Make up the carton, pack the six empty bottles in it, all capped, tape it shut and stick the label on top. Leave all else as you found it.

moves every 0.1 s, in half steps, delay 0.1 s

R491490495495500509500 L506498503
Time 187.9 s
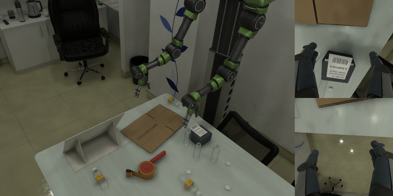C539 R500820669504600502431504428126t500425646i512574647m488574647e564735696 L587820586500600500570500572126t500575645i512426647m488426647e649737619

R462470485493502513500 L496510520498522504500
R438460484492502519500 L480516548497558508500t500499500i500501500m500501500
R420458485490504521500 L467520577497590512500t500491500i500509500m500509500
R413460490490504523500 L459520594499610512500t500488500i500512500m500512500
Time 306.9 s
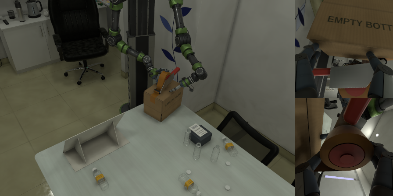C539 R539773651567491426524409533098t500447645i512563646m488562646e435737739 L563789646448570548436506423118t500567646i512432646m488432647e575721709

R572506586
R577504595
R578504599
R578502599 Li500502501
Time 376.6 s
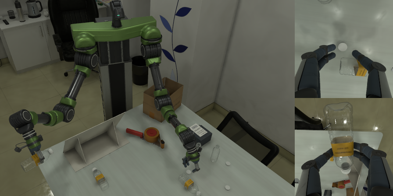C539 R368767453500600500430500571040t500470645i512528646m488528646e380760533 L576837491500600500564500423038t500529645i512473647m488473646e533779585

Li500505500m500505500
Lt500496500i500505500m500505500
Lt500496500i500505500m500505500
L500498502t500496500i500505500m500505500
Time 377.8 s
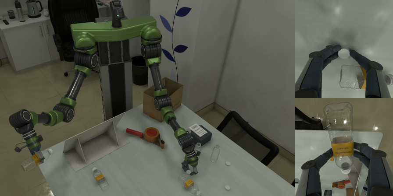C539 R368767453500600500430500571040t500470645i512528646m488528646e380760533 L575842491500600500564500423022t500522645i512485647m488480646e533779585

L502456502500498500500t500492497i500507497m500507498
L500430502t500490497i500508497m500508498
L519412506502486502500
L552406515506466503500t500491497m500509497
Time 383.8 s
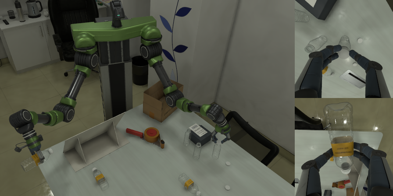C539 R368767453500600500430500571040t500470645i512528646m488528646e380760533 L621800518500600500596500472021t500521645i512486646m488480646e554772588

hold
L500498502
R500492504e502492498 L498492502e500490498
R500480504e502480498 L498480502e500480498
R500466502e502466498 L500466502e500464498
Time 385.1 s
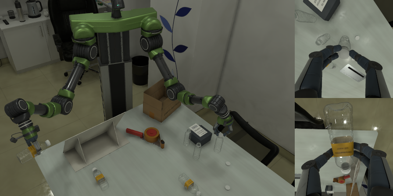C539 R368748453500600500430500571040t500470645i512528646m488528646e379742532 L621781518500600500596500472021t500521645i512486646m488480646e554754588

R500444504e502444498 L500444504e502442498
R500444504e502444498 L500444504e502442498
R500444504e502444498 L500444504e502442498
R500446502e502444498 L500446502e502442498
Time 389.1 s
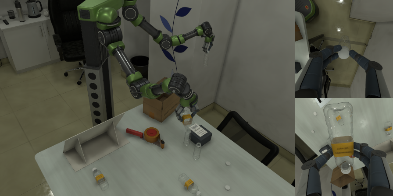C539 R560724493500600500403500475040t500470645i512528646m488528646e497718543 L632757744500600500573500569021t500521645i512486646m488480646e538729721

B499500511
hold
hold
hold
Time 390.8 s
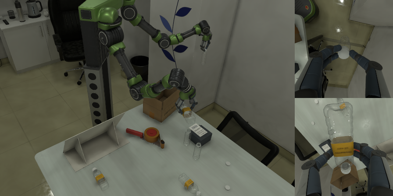C539 R559736521503600496403502475040t500470645i512528646m488528646e491740565 L630757747500600500572500570021t500521645i512486646m488480646e536729722

R466558654496492502500
R466556654496488504500
R464554654497488506500
R464554654499484508500
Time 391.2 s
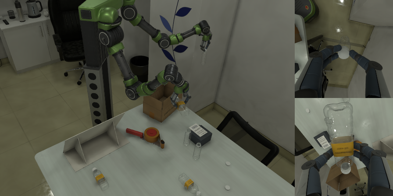C539 R554747549502600492405500470040t500470645i512528646m488528646e482750581 L630757746500600500572500570021t500521645i512486646m488480646e536729722

R464554654499482510500
R462554654499480512500
R462552652499478512500
R462552652499476514500
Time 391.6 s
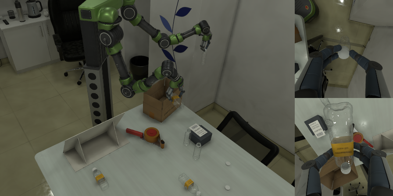C539 R548756574497600491409493460040t500470645i512528646m488528646e473756594 L630757747500600500572500570021t500521645i512486646m488480646e536729722

R462552652501474514500
R462554652499472516500
R462554650499470516500
R462554650497470516500
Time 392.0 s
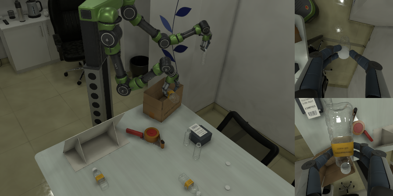C539 R543763595491599489415487449040t500470645i512528646m488528646e464758602 L630757747500600500572500570021t500521645i512486646m488480646e536729722

R462554650497470514500
R460556650497470514500
R462554652497468510500
R460556652497470508500
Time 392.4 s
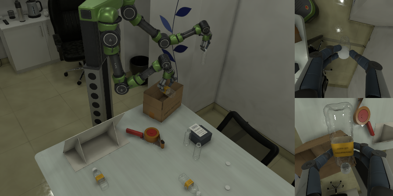C539 R536773623484597484428477434040t500470645i512528646m488528646e459759606 L630757747500600500572500570021t500521645i512486646m488480646e536729722

R463552644497472506500
R471538603498480504500
R483520558
hold
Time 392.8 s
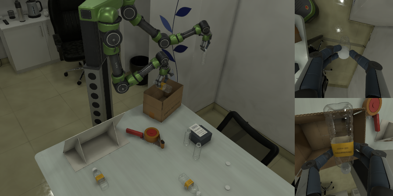C539 R532780641483596480438474426040t500470645i512528646m488528646e458759608 L630757747500600500572500570021t500521645i512486646m488480646e536729722

hold
hold
hold
hold
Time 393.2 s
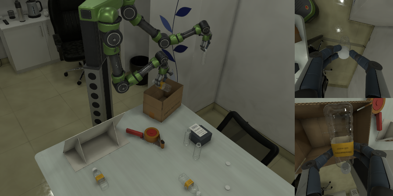C539 R532781642484597480438474425040t500470645i512528646m488528646e458759608 L630757747500600500572500570021t500521645i512486646m488480646e536729722

hold
R498500496
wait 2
R498500496
hold
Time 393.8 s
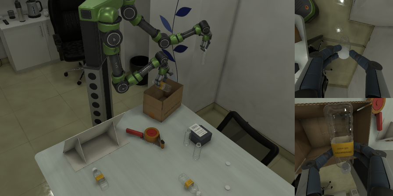C539 R532781642484597480438474426040t500470645i512528646m488528646e458759608 L630757747500600500572500570021t500521645i512486646m488480646e536729722

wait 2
R495540488500498500500
R490582479500496498500
R485618471
R479630468
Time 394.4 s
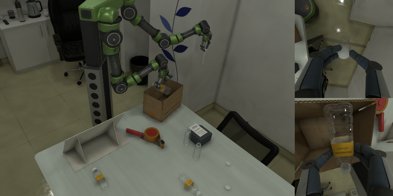C539 R531793639484597480440474425040t500470645i512528646m488528646e453760606 L631757747500600500572500570021t500521645i512486646m488480646e536729722

R477632468
R475632470
R475632472
R477632472 Lt500492498i500505499m500510497
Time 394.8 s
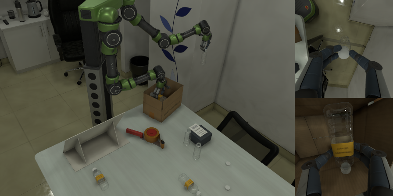C539 R528812635484597480440474425040t500470645i512528646m488528646e445760603 L630757747500600500572500570021t500521645i512486646m488480646e536729722

R475632472
R477626472
R480600478
R487566485t500507499i500495499m500495499
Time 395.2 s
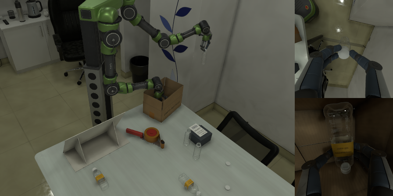C539 R524834631484597480440474425040t500470645i512528646m488528646e442759602 L630757747500600500572500570021t500522645i512486647m488481646e537729722

R493532493t500502500i500498500m500498500
Rt500499500i500501500m500501500
R498502498t500498500i500502500m500502500
Rt500497500i500503500m500503500
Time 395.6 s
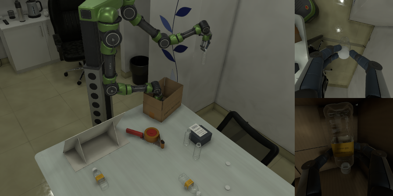C539 R524837630485597480439475425045t500468645i512530647m488530646e441759601 L630757747500600500572500570021t500522645i512486647m488481646e537729722

Rt500496500i500504500m500504500
hold
Ri500503500m500503500
hold
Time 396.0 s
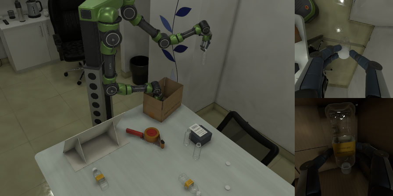C539 R524837630485597480440475424051t500465645i512533646m488534646e441759601 L630757747500600500572500570021t500522645i512486647m488481646e537729722

Rt500499500i500502500
Rm500501500
hold
hold
R500478504
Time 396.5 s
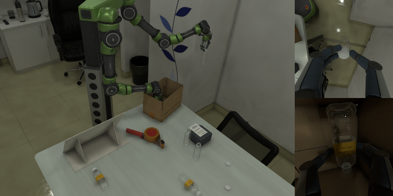C539 R524837630485597480440475424053t500464645i512534646m488534646e441759601 L630757747500600500572500570021t500522645i512486647m488481646e537729722

R505452510
R512416517
R516390521502500502500
R518372524
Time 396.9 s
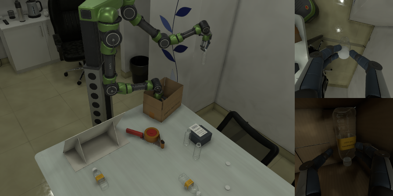C539 R526824633485597480440475424053t500464645i512535646m488534646e442759601 L630757747500600500572500570021t500522645i512486647m488481646e537729722

R521366526
R521364526
R521362526
R521362526
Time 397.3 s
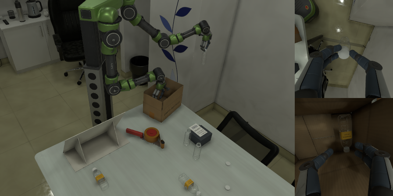C539 R529802637484597481440475424053t500464645i512535646m488534646e447760603 L630757747500600500572500570021t500522645i512486647m488481646e537729722

R520366524t500496500i500504500m500505500 L493498493496496498500
R521386510506500499500t500494500i500506500m500507500 L477498464474480498500
R526410494512500499500 L455500432447458497500
R530426481518500498500m500503500 L441498403425444497500
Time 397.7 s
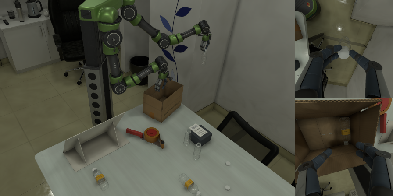C539 R533785640485597483440477424063t500459645i512539646m488540646e455759607 L628758742501599489565508575021t500522645i512486647m488481646e535730723

R536432475520498496500 L432498392417436498500t500490497i500507497m500511496
R538434474522498494500 L429496388414434502500t500488496i500508497m500512496
R540436476522498494500 L429496386414434506500t500487495i500509496m500513495
R540438476521496492500 L429496386415436510500
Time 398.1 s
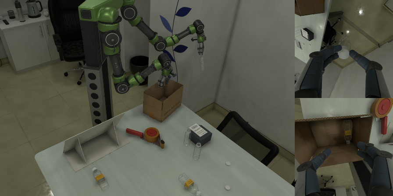C539 R539775636487599495440488421065t500459645i512540646m488541646e462759607 L618757724514584448536545582020t500521645i512487646m488481646e526738724

R540438476519496492500 L427498388417438512500
R538440474519496490500 L427496388417438516500
R538440474519496492500 L427496388419438518500
R536444475519494490500 L427494386420438522500
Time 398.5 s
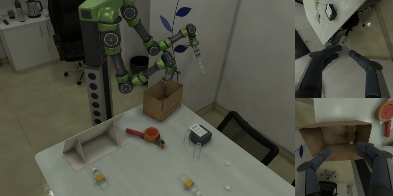C539 R547764632493599507442501419065t500459645i512540646m488541646e468757606 L606756703534552422502582556020t500521645i512487646m488481646e512748721

R536444477519494490500 L425492384422438525500
R536446477519494490500 L425490382422440529500
R536444477519494490500 L427486382423440531500
R538442474519494490500 L427484384423442535500
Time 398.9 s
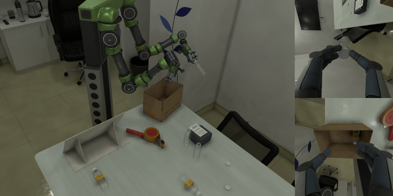C539 R552756629497599516444512418065t500459645i512540646m488541646e475756604 L596755687553528420478596520020t500521645i512487646m488481646e492756716

R538442474521494488500 L427480386423442537500
R540440474521494486500 L425478388423446541500
R540438474521494486500 L425476388424448543500
R540436474519494484500 L424474393422450545500
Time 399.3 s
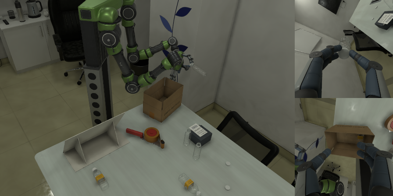C539 R559747625503596527449525418065t500459645i512540646m488541646e482753601 L585751669573511432459586470020t500521645i512487646m488481646e471760712

R540434474519494484500 L424474395422452545500
R540436476519494484500 L422474401420456548500
R536438477519494486500 L421474403420462546500
R532444479519492486500 L419472405418466546500
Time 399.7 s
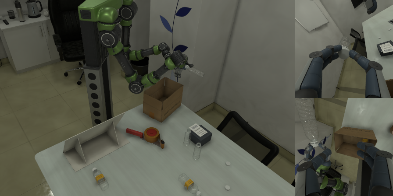C539 R566736621510592537454537420065t500459645i512540646m488541646e489750597 L574747653586507450454552428020t500521645i512487646m488481646e454759716

R528452481519492488500 L419470407416470546500
R521468488519490492500 L419468409414476546500
R515480493518490494500 L422470415414480544500
R508492497512492497500 L442478439437488530500
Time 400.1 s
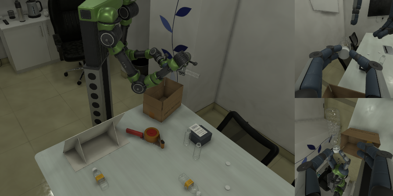C539 R570730619512587547460548422065t500459645i512540646m488541646e493747593 L561742638592509461461501408020t500521645i512487646m488481646e449757726

L465488465463494515500
R498498502502498500500 L487494487484498505500t500490497i500507497m500511496
Lt500492498i500505498m500510497
L498498500
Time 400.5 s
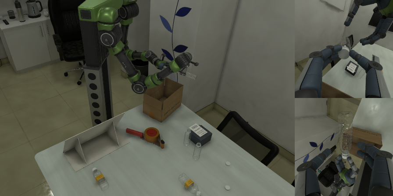C539 R571730619512586550462550422065t500459645i512540646m488541646e494747593 L557741633592510462464483408021t500522645i512487646m488481646e450757729

hold
Lm500509497
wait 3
R499530514503504508500
R502558524505506514500t500504500i500496500m500496500
